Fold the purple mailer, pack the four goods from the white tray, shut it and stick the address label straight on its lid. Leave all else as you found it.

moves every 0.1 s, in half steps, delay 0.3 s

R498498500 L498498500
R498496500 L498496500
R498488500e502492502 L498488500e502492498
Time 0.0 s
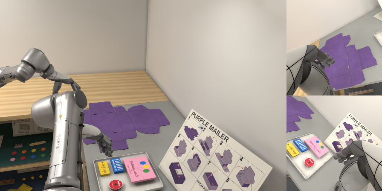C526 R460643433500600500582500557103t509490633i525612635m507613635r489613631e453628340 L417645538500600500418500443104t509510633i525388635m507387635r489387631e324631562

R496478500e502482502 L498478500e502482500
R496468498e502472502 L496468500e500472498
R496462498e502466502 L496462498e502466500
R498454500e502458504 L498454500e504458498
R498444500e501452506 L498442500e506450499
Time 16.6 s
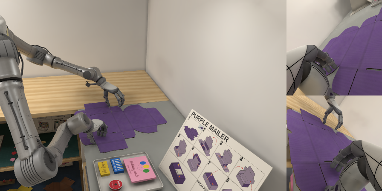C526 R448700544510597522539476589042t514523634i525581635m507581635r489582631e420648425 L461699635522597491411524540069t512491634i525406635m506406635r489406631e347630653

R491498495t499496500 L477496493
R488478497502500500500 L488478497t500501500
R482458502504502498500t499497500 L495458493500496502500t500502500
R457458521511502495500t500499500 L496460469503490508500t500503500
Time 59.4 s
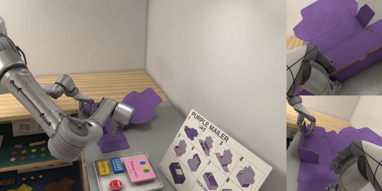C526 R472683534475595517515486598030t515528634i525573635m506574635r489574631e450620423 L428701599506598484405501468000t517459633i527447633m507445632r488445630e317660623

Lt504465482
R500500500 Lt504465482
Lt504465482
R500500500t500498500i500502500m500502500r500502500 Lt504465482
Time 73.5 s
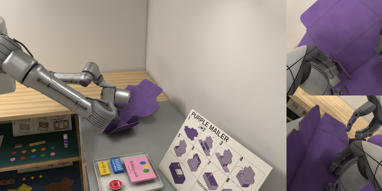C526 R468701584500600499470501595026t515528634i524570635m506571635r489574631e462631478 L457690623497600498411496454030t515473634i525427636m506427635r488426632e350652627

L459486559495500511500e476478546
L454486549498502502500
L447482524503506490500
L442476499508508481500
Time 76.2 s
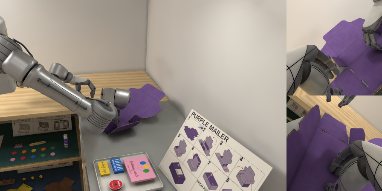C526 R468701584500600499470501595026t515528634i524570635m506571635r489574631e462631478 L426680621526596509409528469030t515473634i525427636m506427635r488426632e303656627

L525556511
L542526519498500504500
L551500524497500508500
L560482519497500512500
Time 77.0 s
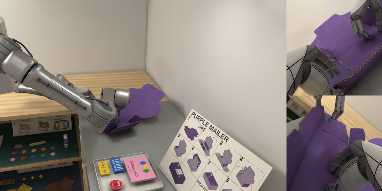C526 R468701584500600499470501595026t515528634i524570635m506571635r489574631e462631478 L428695619524597508408526471031t514474634i525427636m506427635r488426632e306658623

L540498450496500516500t501497500
L527508447496500514500t501496500
L515514456497500510500
L498502496500500500500
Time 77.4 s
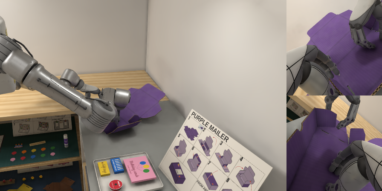C526 R468701584500600499470501595026t515528634i524570635m506571635r489574631e462631478 L439692614514599504406515471031t514474634i525427636m506427635r488426632e323658627

L483486540503502490500
L462482564504504484500t500501500
L454484565504506482500e420476543
L470464549501518490500t500502500e452456567
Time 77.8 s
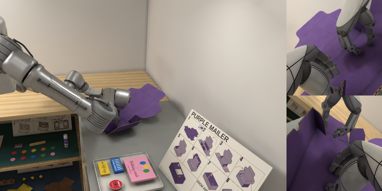C526 R468701584500600499470501595026t515528634i524570635m506571635r489574631e462631478 L442694606507600502405507470027t515470634i525427636m506427635r488426632e331659623

L496438530500530502500
L514430520501536508500
R498516496 L518440516503538508500t500501500
L522462515503540504500
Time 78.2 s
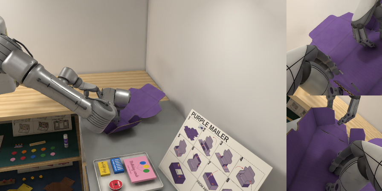C526 R468701584500600499470501595026t515528634i524570635m506571635r489574631e462631478 L435688619518598504404518477028t515471634i525427636m506427635r488426632e318654633

L527480513506538503500
L529492514510538503500
L531496514510538503500
L531496514510538501500
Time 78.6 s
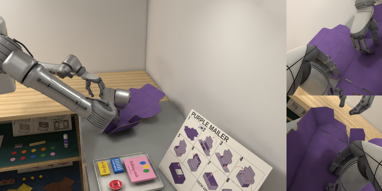C526 R468701584500600499470501595026t515528634i524570635m506571635r489574631e462631478 L439677623514599502401514504029t515472634i525427636m506427635r488426632e323639649

L531496514510536501500
L529496512510536501500
L529496512510538501500
L529496514510538503500
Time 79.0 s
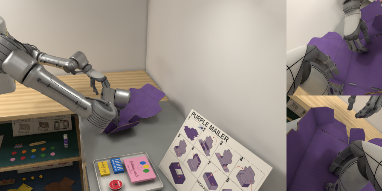C526 R468701584500600499470501595026t515528634i524570635m506571635r489574631e462631478 L444676625513599505405511528029t515472634i525427636m506427635r488426632e331627658

L529496514510536503500
L529496514510536501500
L529496512510536501500
L525496509508530501500
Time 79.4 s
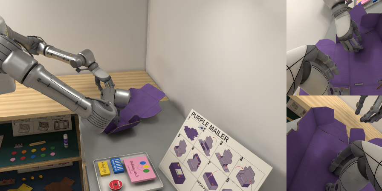C526 R468701584500600499470501595026t515528634i524570635m506571635r489574631e462631478 L451675629514599510417507556029t515472634i525427636m506427635r488426632e340616663

L517496506506524503500
L510498503504514502500
hold
hold
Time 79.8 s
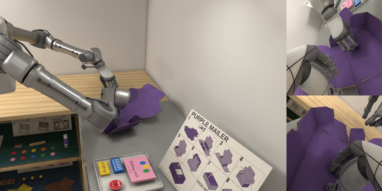C526 R468701584500600499470501595026t515528634i524570635m506571635r489574631e462631478 L456675631516598512432502573029t515472634i525427636m506427635r488426632e350607664

hold
L500520500
L500542500
L498556500
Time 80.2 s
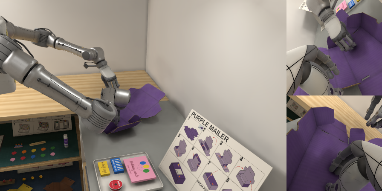C526 R468701584500600499470501595026t515528634i524570635m506571635r489574631e462631478 L458674632516598513438500579029t515472634i525427636m506427635r488426632e353606664

L498556500
L500552500
L500546500
L500528498
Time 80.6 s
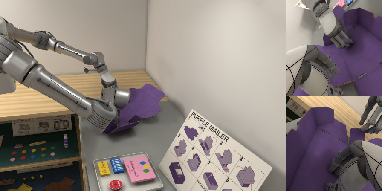C526 R468701584500600499470501595026t515528634i524570635m506571635r489574631e462631478 L458683632516598513438500579029t515472634i525427636m506427635r488426632e353609662

hold
hold
hold
hold
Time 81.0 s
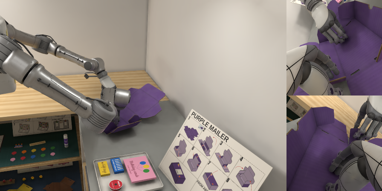C526 R468701584500600499470501595026t515528634i524570635m506571635r489574631e462631478 L458691632516598513438500579029t515472634i525427636m506427635r488426632e354614660

Lt500498500i500502500m500502500r500503500
Lt501495500i500506500m500505500r500506500
Lt501495500m500505500
Lt501495500i500506500m500505500r500506500
Lt501496500i500506500m500505500r500506500
Lt501496500i500506500m500505500r500506500
Lt501496500i500506500m500506500r500506500
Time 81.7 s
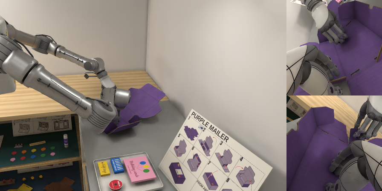C526 R468701584500600499470501595026t515528634i524570635m506571635r489574631e462631478 L458690632516598513438500579021t515469634i525431636m506431636r488431632e354614660

Lt501496500i500506500m500506500r500506500
Lt500501500i500506500m500506500r500501499
Lt500501500i500505500m500506500
Lt501495499i499503499m500501499r500503499
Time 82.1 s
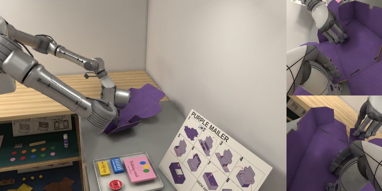C526 R468701584500600499470501595026t515528634i524570635m506571635r489574631e462631478 L458690632516598513438500579010t516464634i525438636m506437636r488437632e354614660

Lt502486496i499505497m500502498r500502499
Lt502480494i498507496m500503497
L498502500500500500500t502482494m500505497r500504499
Lt501485495i498508497m499507497r500504499
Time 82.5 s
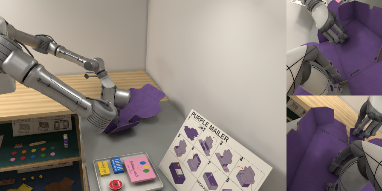C526 R468701584500600499470501595026t515528634i524570635m506571635r489574631e462631478 L458690632516598513438500579006t516465635i525445636m506441636r488438631e354614660

L498502502500500500500t501486495
Lt501486495r501505498
Lt501486495m500507497
Lt501486495
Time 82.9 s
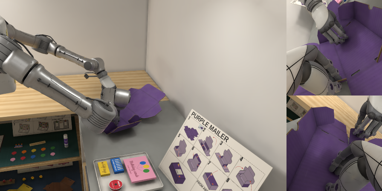C526 R468701584500600499470501595026t515528634i524570635m506572635r489574631e462631478 L458690632517598513439500579001t517460634i524445635m507440636r488438632e354614660

L498502498t501486495
L498500486t501486495
L495502471t500486495
L490506465t500486495i499507497r500503499
L484512464t500486496m500504498
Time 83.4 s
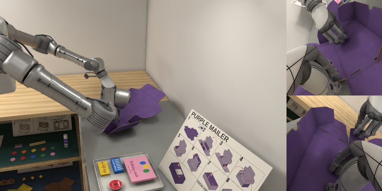C526 R468701584500600499470501595026t515528634i524570635m506572635r489574631e462631478 L458690631517598513439500579001t517460634i524446635m507440636r489438631e354614660

L481518470500496502500t500486495
L481520474500492500500t500486496
L486514484t500487495i498508496
Lt500487495
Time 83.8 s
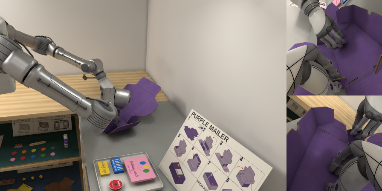C526 R468701584500600499470501595026t515528634i524570635m506572635r489574631e462631478 L456691626517598513439500579000t517459633i524446635m506443634r489441630e353616659

Lt500487495
Lt500487495
R498510496i501504501m500502501 Lt500487495
R498484496502506500500t498492502i501512503m500511502r500508501 Lt500487495
